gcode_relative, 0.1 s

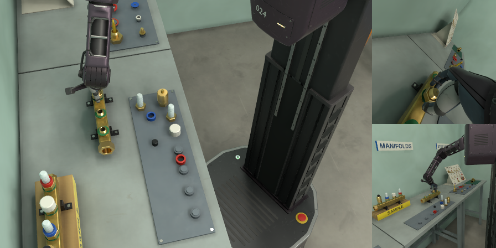R 428 -352 84, 0 1 -100, -40 -92 0, 38, tips 13 14 104, 20 65 106, 5 64 105, -8 35 50, -18 34 45. Base. Camera 786 498 1123, -38 -46 -80, -77 63 0

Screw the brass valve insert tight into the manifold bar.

G91 G1 X-0.4 Y0.3 Z-0.4 A0.0 B0.0 C11.8 S37.9
M100 (ring) 0.0 -0.5 1.9
M100 (little) 0.3 -0.6 2.1
